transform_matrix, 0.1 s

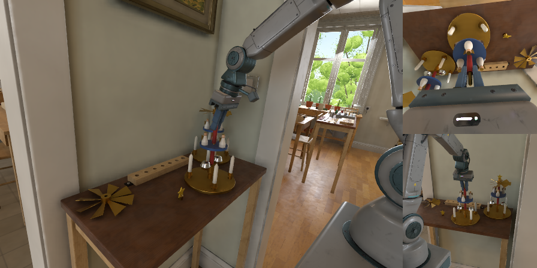R 552 -3 213, 27 4 -96, -17 99 0, 13. Base. Camera 103 500 369, 69 -67 -27, -67 -73 9
matrix: -0.949 -0.168 0.268 0.552 -0.162 0.986 0.044 -0.003 -0.272 -0.001 -0.962 0.213; gripper: 0.013
base: 0.000 0.000 0.000

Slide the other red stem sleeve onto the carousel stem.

matrix: -0.948 -0.168 0.269 0.551 -0.162 0.986 0.044 -0.003 -0.273 -0.002 -0.962 0.209; gripper: 0.000
